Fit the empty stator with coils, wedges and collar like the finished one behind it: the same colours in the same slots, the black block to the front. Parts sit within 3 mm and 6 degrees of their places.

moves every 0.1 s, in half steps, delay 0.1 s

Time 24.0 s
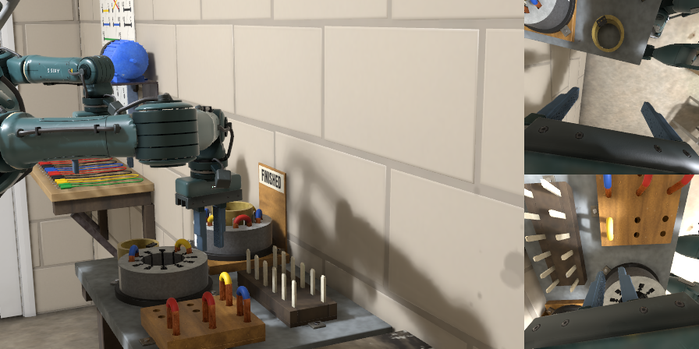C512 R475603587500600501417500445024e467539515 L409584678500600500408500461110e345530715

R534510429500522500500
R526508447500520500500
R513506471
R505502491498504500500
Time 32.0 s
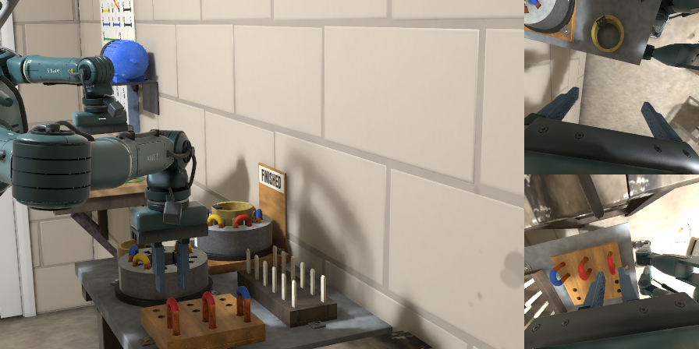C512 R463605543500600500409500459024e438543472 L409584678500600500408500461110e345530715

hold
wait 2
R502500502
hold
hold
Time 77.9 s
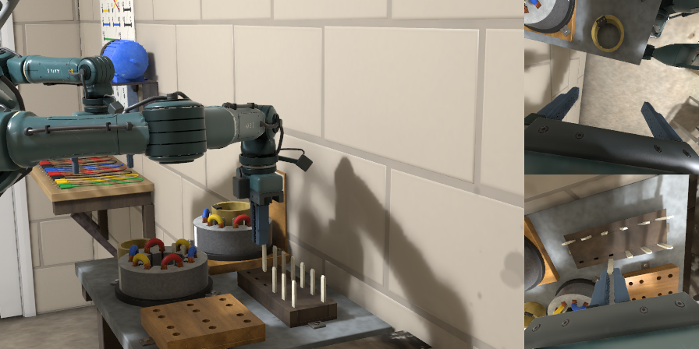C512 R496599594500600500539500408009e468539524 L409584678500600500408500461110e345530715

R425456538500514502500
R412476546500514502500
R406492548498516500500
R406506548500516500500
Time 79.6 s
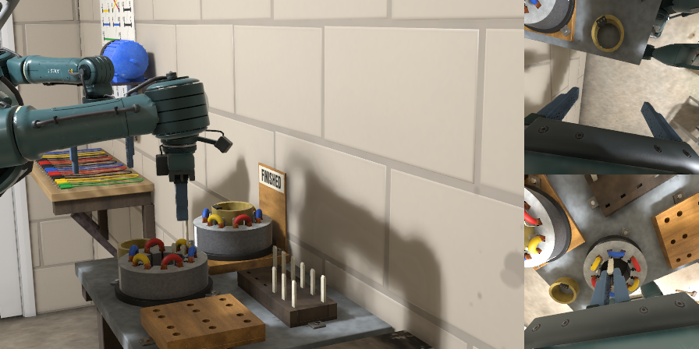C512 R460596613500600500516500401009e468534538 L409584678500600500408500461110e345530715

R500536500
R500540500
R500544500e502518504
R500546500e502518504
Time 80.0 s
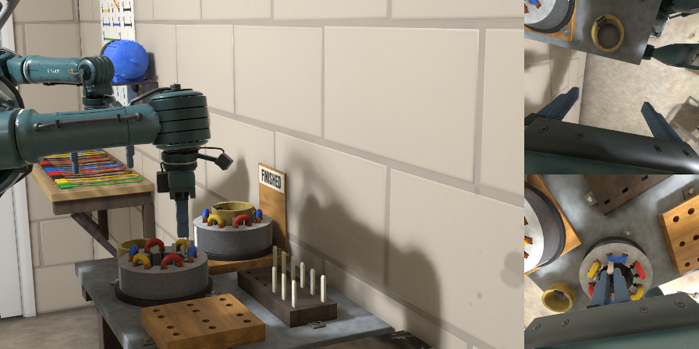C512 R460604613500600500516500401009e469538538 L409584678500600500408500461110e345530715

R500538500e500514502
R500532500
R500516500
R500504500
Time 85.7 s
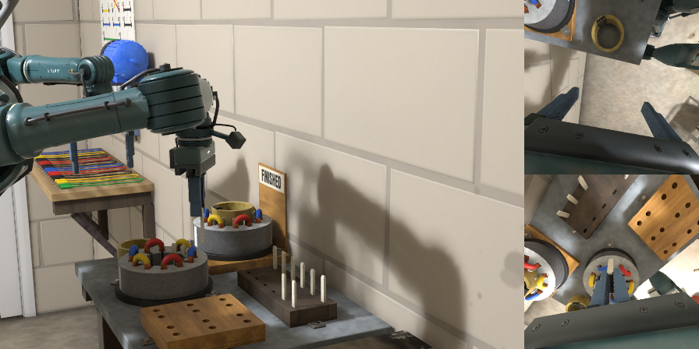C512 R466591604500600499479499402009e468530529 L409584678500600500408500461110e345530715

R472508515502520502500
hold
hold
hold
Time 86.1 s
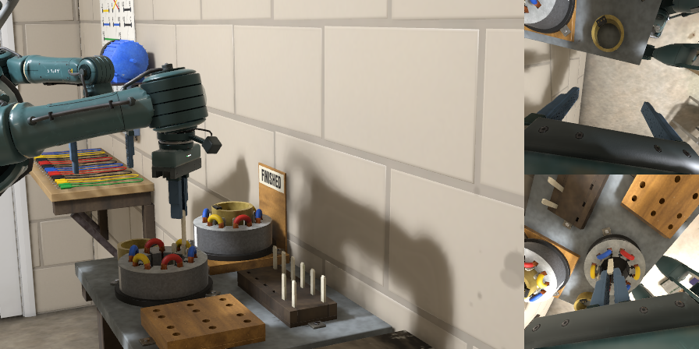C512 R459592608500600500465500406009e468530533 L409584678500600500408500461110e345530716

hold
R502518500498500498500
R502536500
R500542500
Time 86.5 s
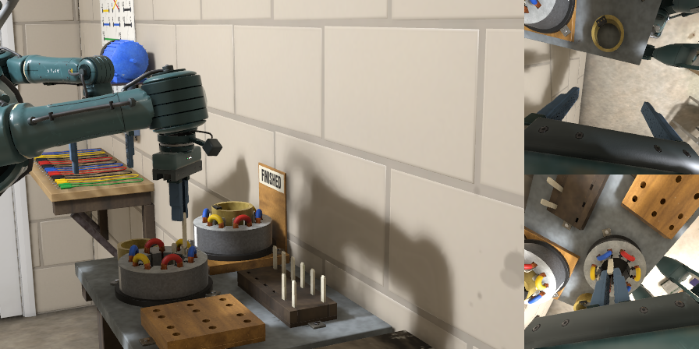C512 R459595608500600499465499406009e468531533 L409584678500600500408500461110e345530715

R500538500
R500536500
R500540500e502514504
R500544500e502514504
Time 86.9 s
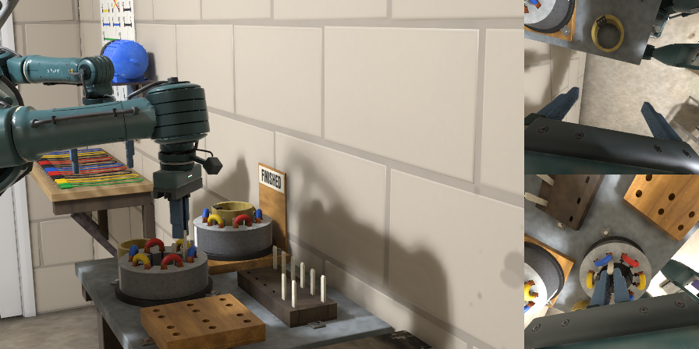C512 R459604608500600499465499406009e469536535 L409584678500600500408500461110e345530715

R500546500
R500540500
R500530500
R500516498
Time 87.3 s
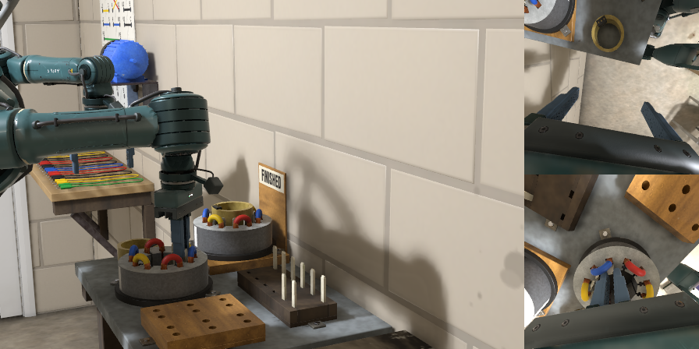C512 R459612608500600499465499407009e469540536 L409584678500600500408500461110e345530715

hold
hold
R500502500500500500510
R500502500500500500505
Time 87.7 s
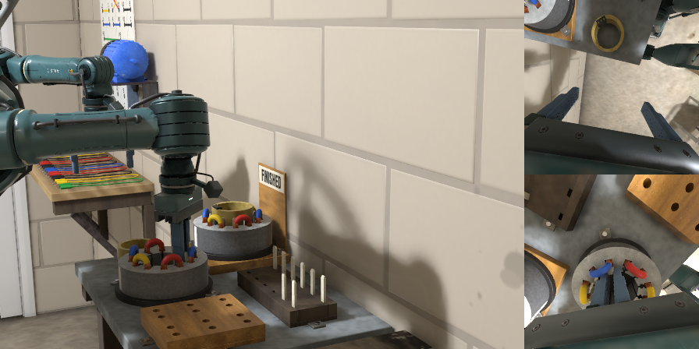C512 R459613608501600500465500406009e469540535 L409584678500600500408500461110e345530715

hold
R500500500
R500496500
R500482500
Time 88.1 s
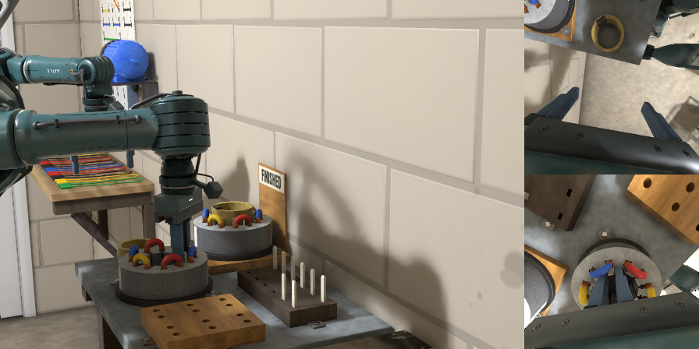C512 R459613608501600499465500406014e469540535 L409584678500600500408500461110e345530715

R500464500
R500452500
R504450496500498500506
R526462483500486500500
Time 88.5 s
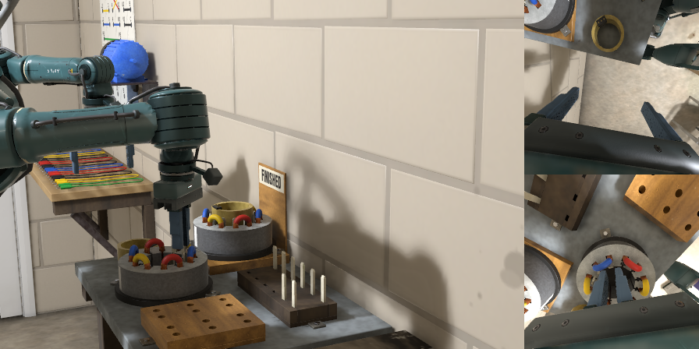C512 R459605608501600500465500406014e469537535 L409584678500600500408500461110e345530715

R550482464500474502500
R572496450500466502500e496496447
R581504445500464500500
R581508443500462500500
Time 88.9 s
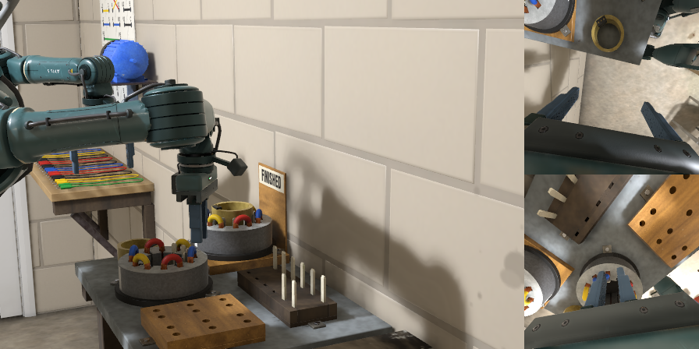C512 R471602600500600500483500401020e468535527 L409584678500600500408500461110e345530715

R581510441500462500500
R581510443500462500500
R581512443500462500500
R583514441498462500500e495510475
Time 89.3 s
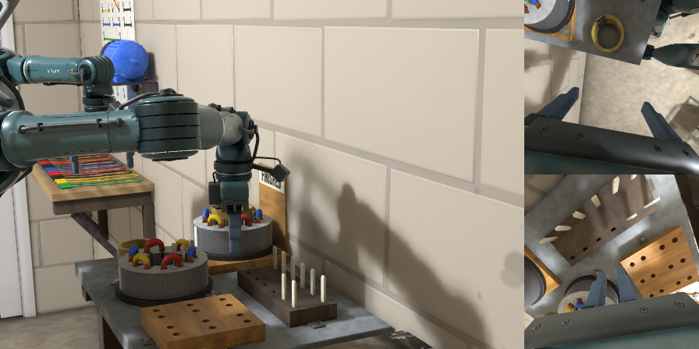C512 R488604588499600500511500401020e467538517 L409584678500600500408500461110e345530715

R579514445500462498500e496506481
R566512455500464498500e497506488
R550510464500468500500e499506494
R526506481500480500500
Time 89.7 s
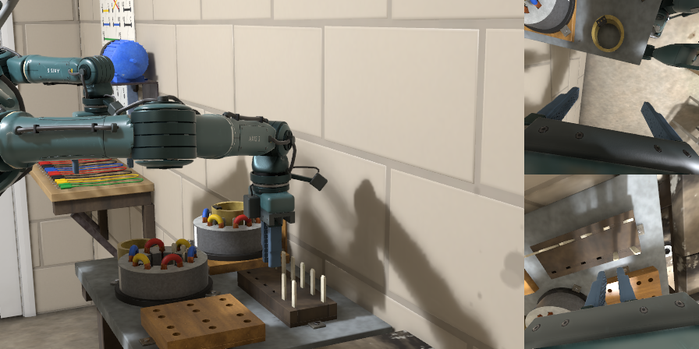C512 R503606577499600500536500407020e466540513 L409584678500600500408500461110e345530715

R509502495
hold
hold
hold
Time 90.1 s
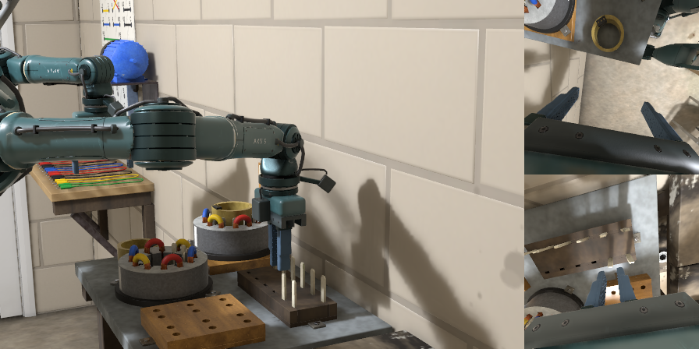C512 R505607576499600500541500409020e466540513 L409584678500600500408500461110e345530715

R498516500
R498532502
R498534500
R500524500
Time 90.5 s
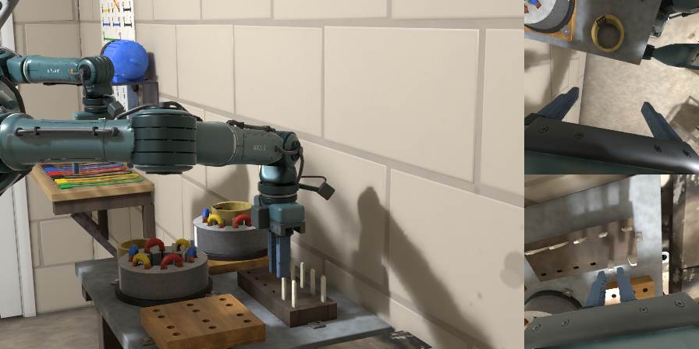C512 R505611576499600500541500409020e466542513 L409584678500600500408500461110e345530715

R500512500
hold
hold
R500500500500500498480
hold
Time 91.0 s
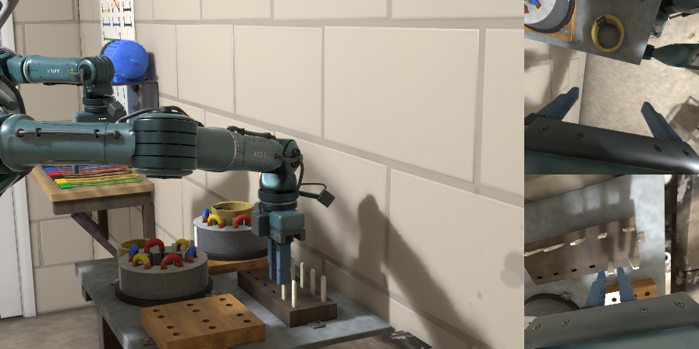C512 R505613576500600500541500409020e466543513 L409584678500600500408500461110e345530715

hold
hold
hold
hold
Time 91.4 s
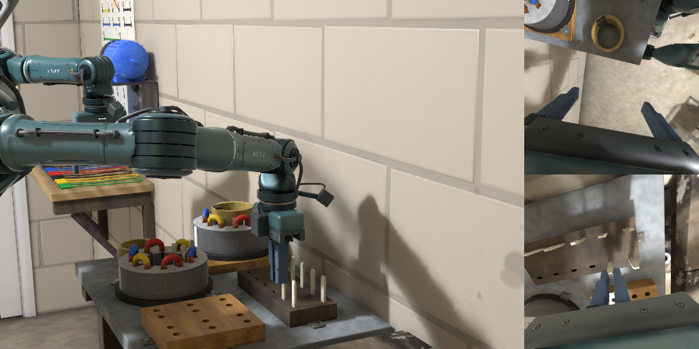C512 R505613576500600500541500409009e466543513 L409584678500600500408500461110e345530715

R500498500
R500486500
R500470500
R500448500
R500432502500504502500
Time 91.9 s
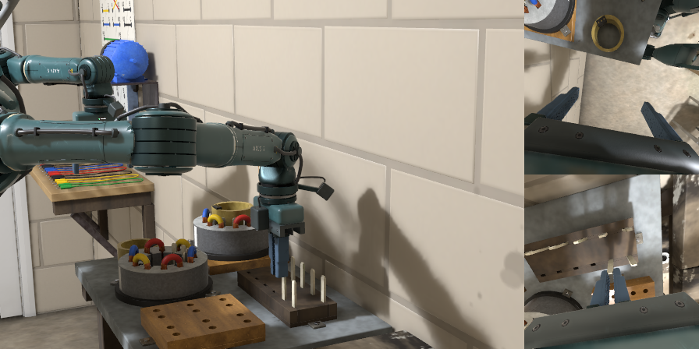C512 R505609576500600500541500409009e466542512 L409584678500600500408500461110e345530715

R496434504500514502500
R489444507500526500500e496470498
R476454513500534500500
R463460520500536500500
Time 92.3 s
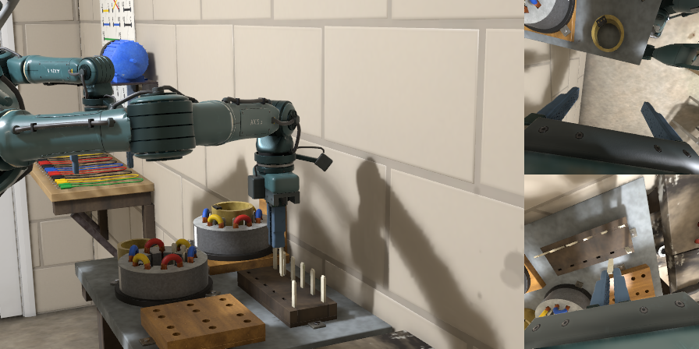C512 R503596577500600500529500404009e465536512 L409584678500600500408500461110e345530715

R453468527500536500500
R450476529500536500500
R448484530500536502500
R446490532500536502500
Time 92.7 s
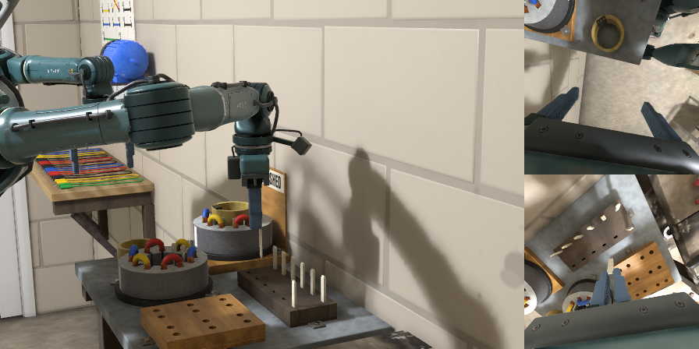C512 R493590582501600500503500400009e465533512 L409584678500600500408500461110e345530715

R444494532500538500500e502486516
R446496532500538500500e502484518
R446500532500536502500e502488516
R446502532500536502500
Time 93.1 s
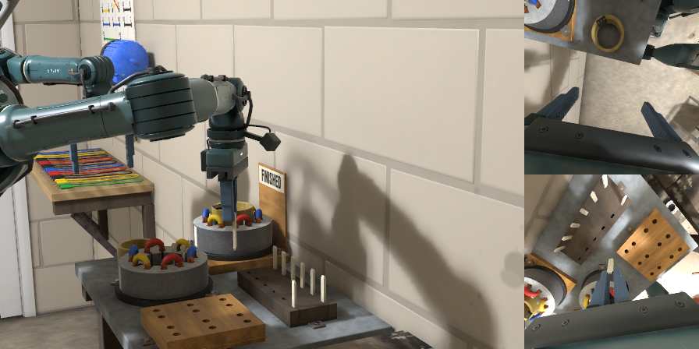C512 R482589589500600500476500403009e465530515 L409584678500600500408500461110e345530715

R444504532500536500500
R446504532500536500500
R446506532500538500500
R446508530500538500500
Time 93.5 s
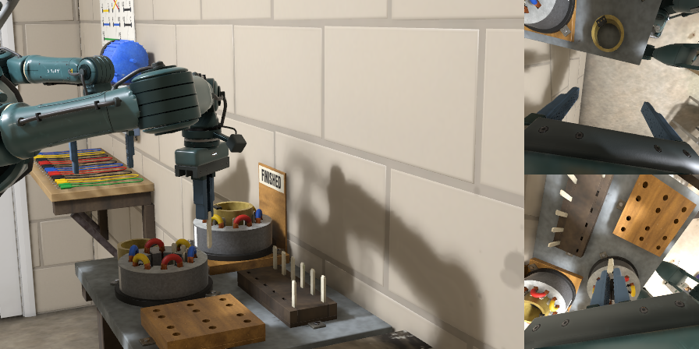C512 R470590595500600499452500412009e466529520 L409584678500600500408500461110e345530715

R444508532502536500500
R446510530502536500500e502492532
R457510525500534502500e501488530
R468508518500532502500
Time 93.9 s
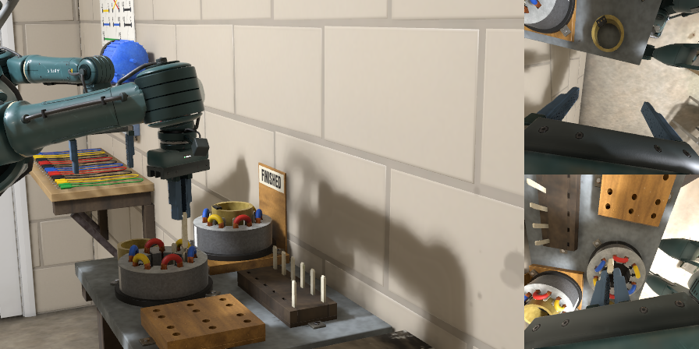C512 R458592602500600500428500430009e467527528 L409584678500600500408500461110e345530716

R483504510500520500500
hold
hold
hold
hold
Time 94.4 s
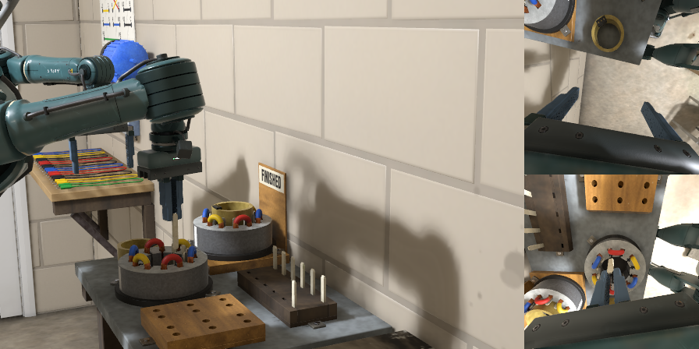C512 R456592604500600500422500437009e467526530 L409584678500600500408500461110e345530715

R500518500
R500536500
R498542500
R500536500
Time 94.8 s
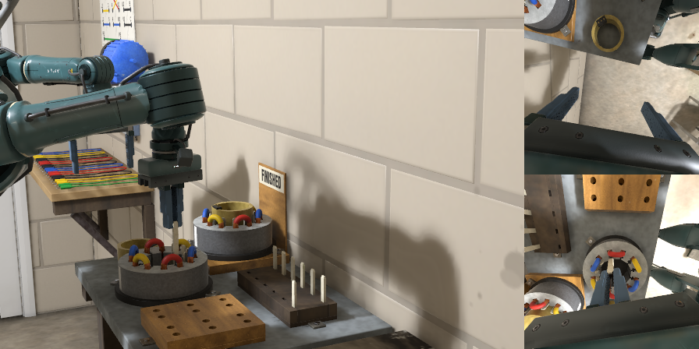C512 R456597603500600499422500437009e467528530 L409584678500600500408500461110e345530715

R500536500
R500540500
R500544500
R500546500
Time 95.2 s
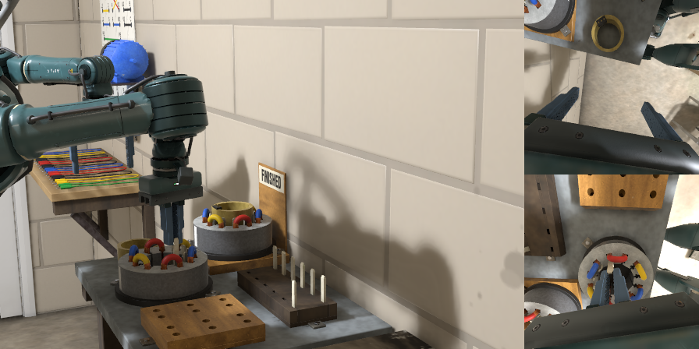C512 R456605604500600500422500437009e468532531 L409584678500600500408500461110e345530715

R500540500
R500530500e502510502
R500516500e500498504
Re500498502
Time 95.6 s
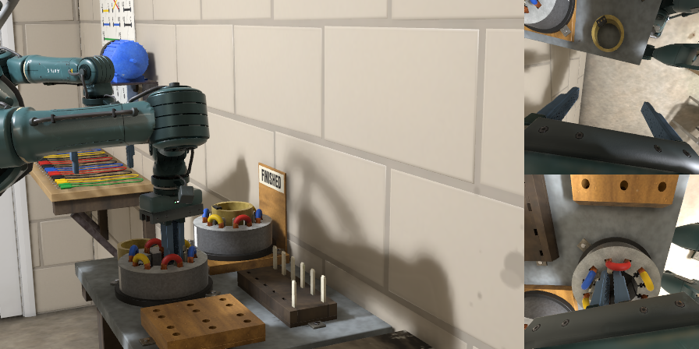C512 R456613604500600500422500437009e469537532 L409584678500600500408500461110e345530715

hold
hold
R500504500500500500510
R500504500500500500505
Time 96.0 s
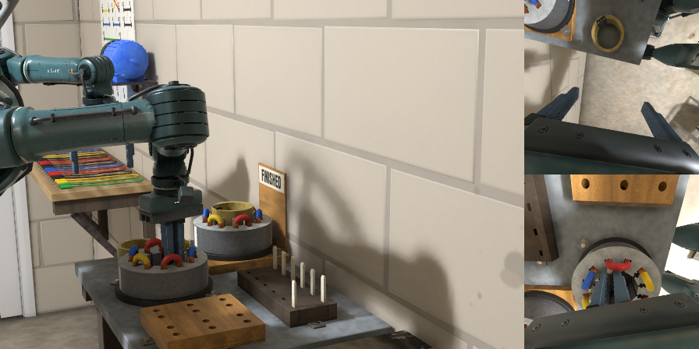C512 R456613604500600500422500437009e469536533 L409584678500600500408500461110e345530715

hold
hold
R500496500
R500480500
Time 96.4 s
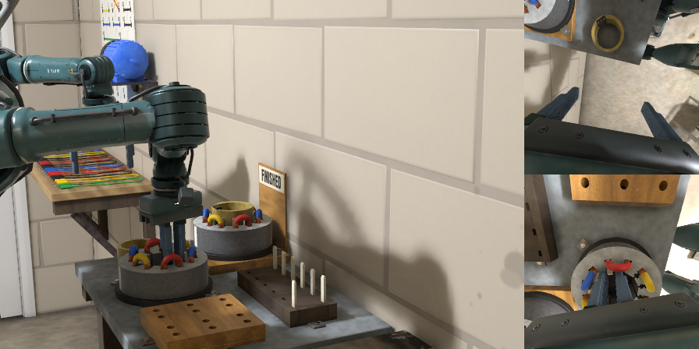C512 R456613604500600500422500437014e469536533 L409584678500600500408500461110e345530715

R500464500
R500452500
R502450498500502500506
R513462491500514500500
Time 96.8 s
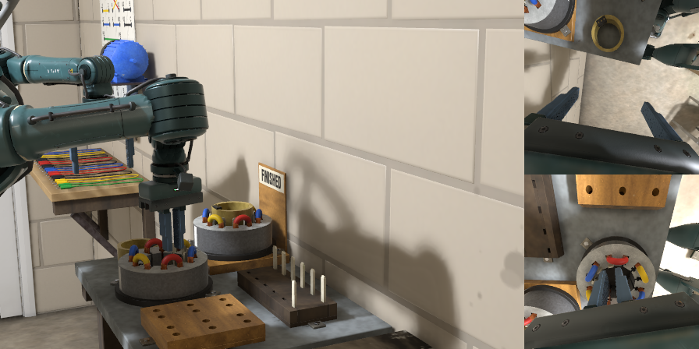C512 R456604603500600500422500437016e468532531 L409584678500600500408500461110e345530715

R528482483500528500500
R539494476500536500500
R543498473500538500500e497498471
R543500473500540500500e495494469
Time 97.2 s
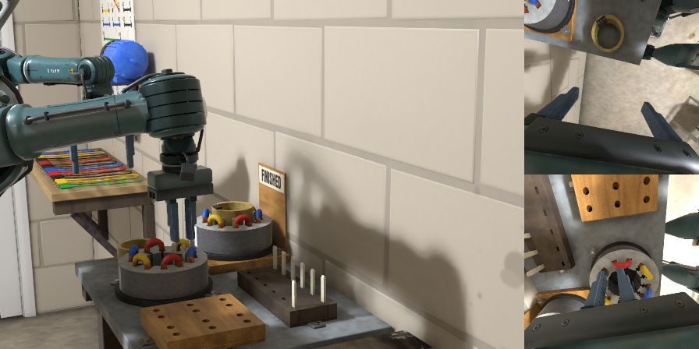C512 R463601599500600500410500457020e468531526 L410584678500600500408500461110e345530715

R543502473500540500500
R543504473500538500500
R545504473500538500500
R543506473500538500500
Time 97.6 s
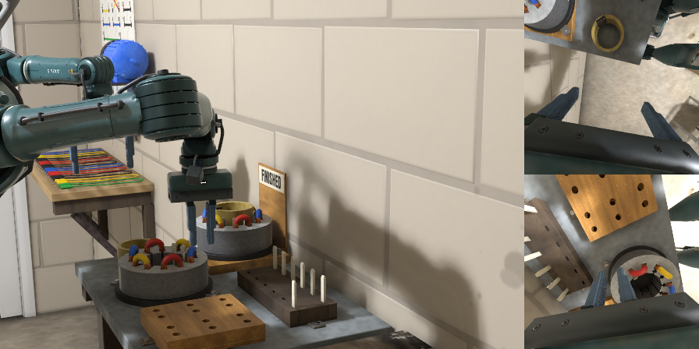C512 R471602594500600500402500481020e467531521 L409584678500600500408500461110e345530715

R543504473500540500500
R543504473500538500500
R544504471500538500500
R544506471500540500500e496498483
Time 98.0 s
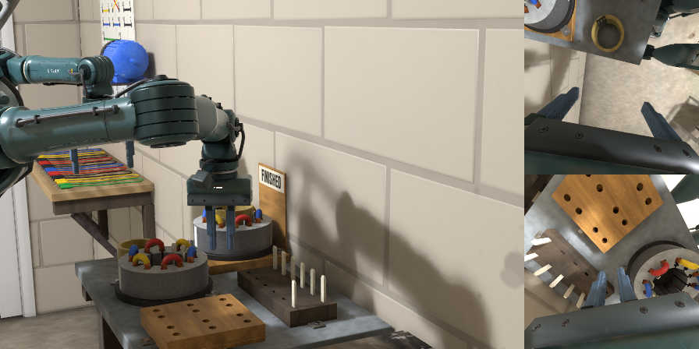C512 R482603588500600500401500513020e466533515 L409584678500600500408500461110e345530715

R543506473500540500500
R545504475500538498500
R543506473500538500500
R544504471500540500500
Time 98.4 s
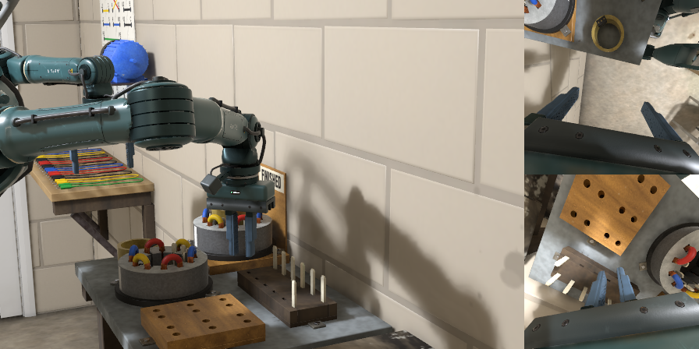C512 R491604582500600500408500540020e465533513 L409584678500600500408500461110e345530715

R544504471500540500500
R543506473500538498500
R543506475500538500500
R545506473500538500500
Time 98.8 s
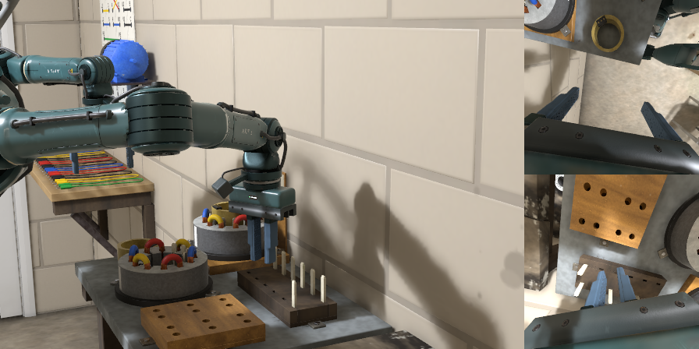C512 R499605577500600500422500562020e465535511 L409584678500600500408500461110e345530715

R543506473500538500500e500500500
R543506473500538500500e500496502
R543506475500538500500
R537506478500538500500
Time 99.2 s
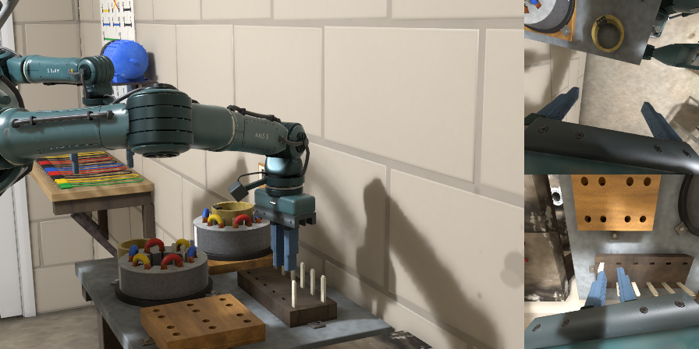C512 R508606571500600501442499582020e465535511 L409584678500600500408500461110e345530715

R526506483500532500500
R513502491500518498500
hold
R500500500500502500500
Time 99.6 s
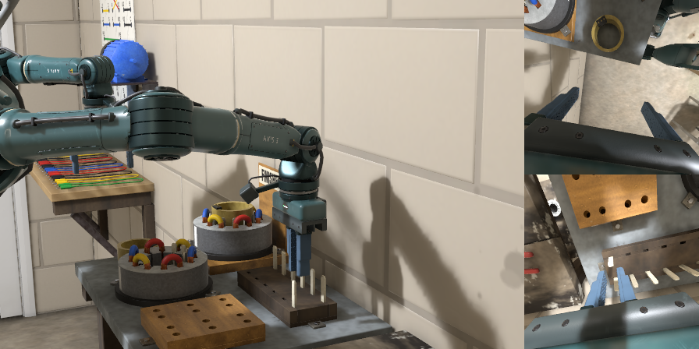C512 R513607568500600501458499591020e466536512 L409584678500600500408500461110e345530715

hold
hold
R498516502498498500500
R498532502
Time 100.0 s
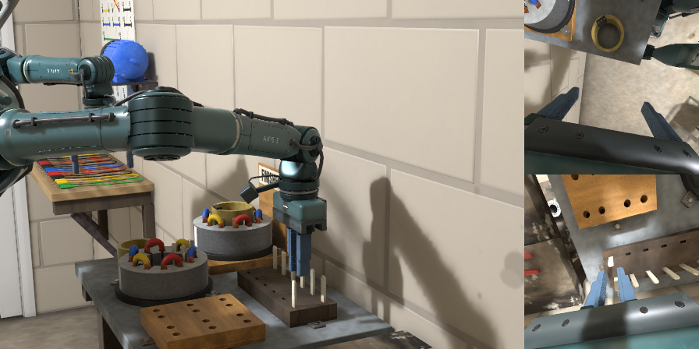C512 R513608569500600500459500591020e466537512 L409584678500600500408500461110e345530715

R498534500
R500524500
R500512500
hold
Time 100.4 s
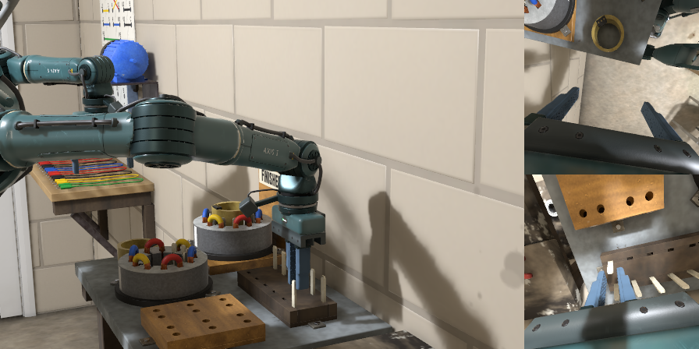C512 R513613569500600500458500591020e466539513 L409584678500600500408500461110e345530715

hold
R500500500500500500480
hold
hold
hold
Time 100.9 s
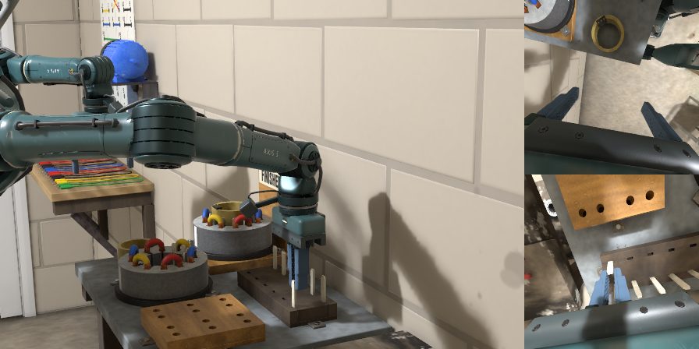C512 R513614569500600500458500591010e466539513 L409584678500600500408500461110e345530715

R500498500
R500486500
R500470500
R500448500
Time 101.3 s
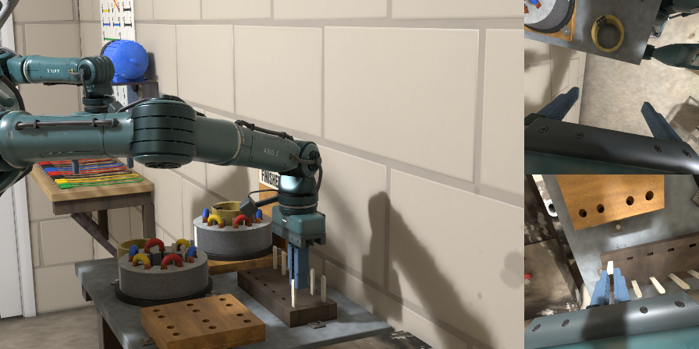C512 R513613569500600500458500591009e466539513 L409584678500600500408500461110e345530715

R498432500500498500500e495468493
R491430505500488500500e494466495
R481440510500474500500e494470495
R465452520500466500500
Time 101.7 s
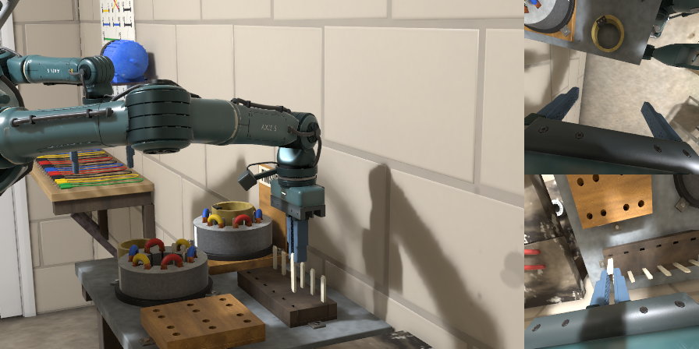C512 R512600569500600500455500589009e465533511 L409584678500600500408500461110e345530715

R451460527500464502500
R440470533500464502500
R436478535500464500500
R433486537500464500500
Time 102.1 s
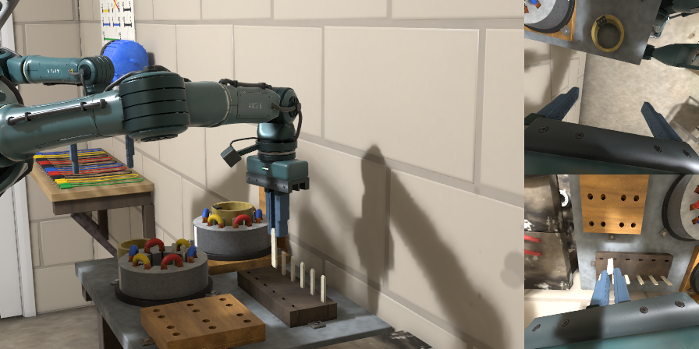C512 R503591574500600500434500575009e464529510 L409584678500600500408500461110e345530715

R433492537500464500500
R433496537500464502500
R433498537500464502500e502488514
R433500537500462502500
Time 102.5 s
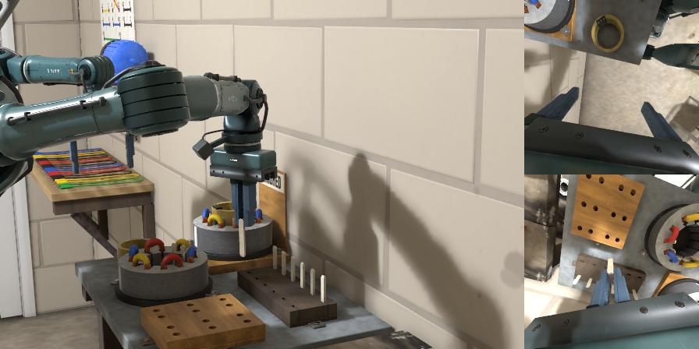C512 R488589582500600500417501555009e464528511 L409584678500600500408500461110e345530715

R431502536500462500500
R431504536500464500500
R433504537500464500500
R435506537500464502500
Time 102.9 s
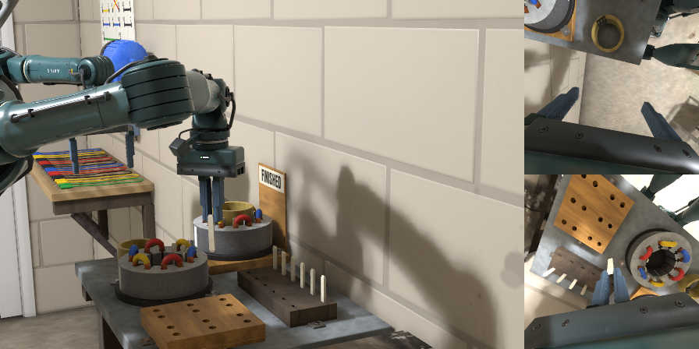C512 R474589589501600499405501531009e465526515 L409584678500600500408500461110e345530716

R433508539500464502500e506494537
R433510537500464500500e505494541
R436510535500464500500e505496541
R444508530500466502500
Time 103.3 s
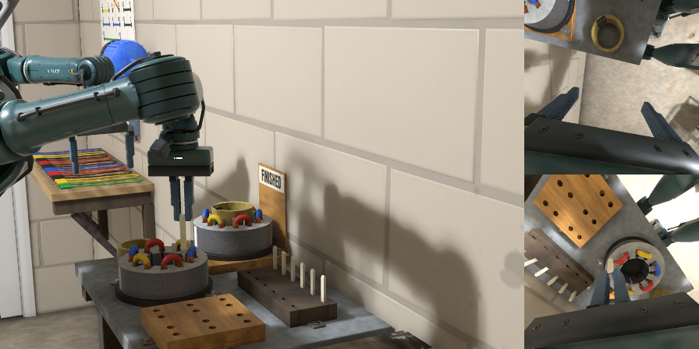C512 R460591597500600499400501504009e466525523 L409584678500600500408500461110e345530715

R459506521500470502500
R479504512500482500500
hold
R500500500
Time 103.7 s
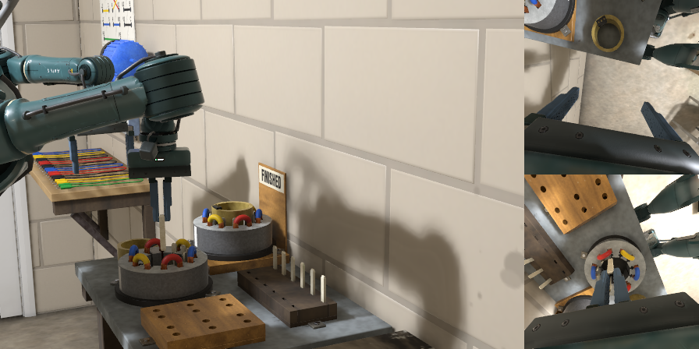C512 R451592601500600499401500484009e467525529 L409584678500600500408500461110e345530716

hold
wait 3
R502500498
hold
hold
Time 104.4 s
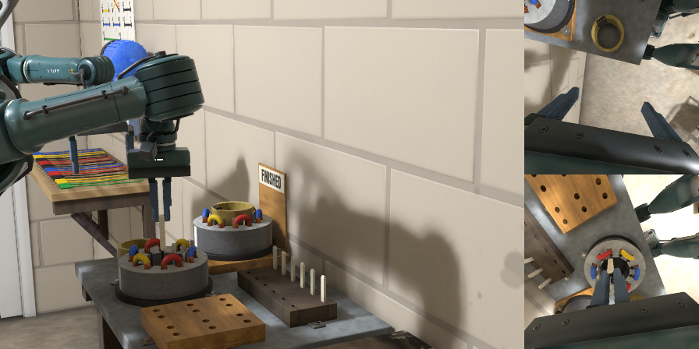C512 R451592601500600499401500484009e467525529 L409584678500600500408500461110e345530715

hold
R498520500502498502500
R498538500
R500542500
R500536502
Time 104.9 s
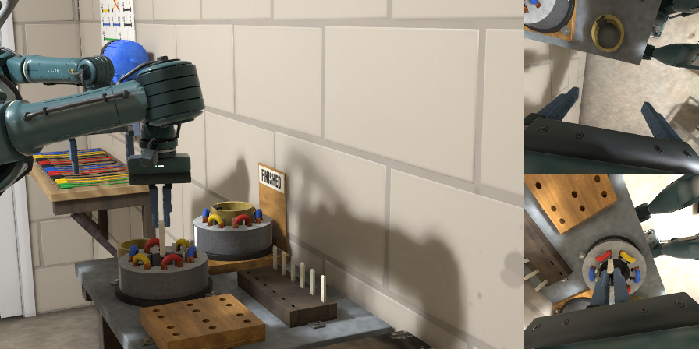C512 R451596601499600500401499483009e467528529 L409584678500600500408500461110e345530716

R500536500
R500538500
R500542500e504518502
R500546500e504518504
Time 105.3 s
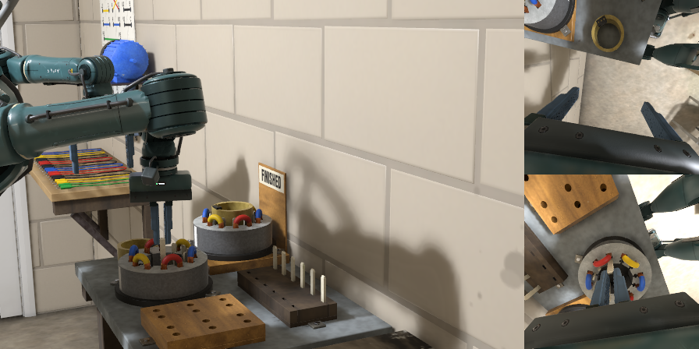C512 R451604601499600500401499483009e468532530 L409584678500600500408500461110e345530716

R500540500e504516504
R500530500e501512506
R498518500
hold
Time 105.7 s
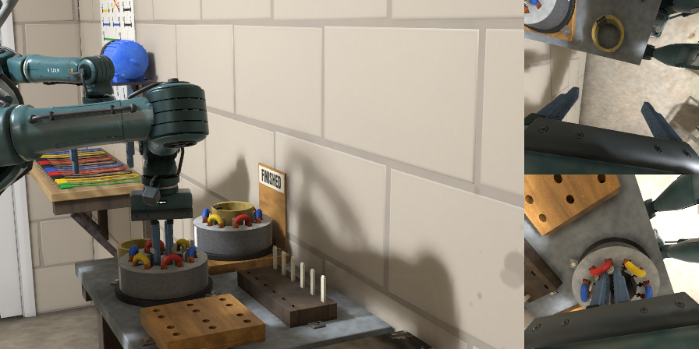C512 R451612601499600500401499483009e469535531 L409584678500600500408500461110e345530716

hold
hold
R500504498500500500510
R500504498500500500505
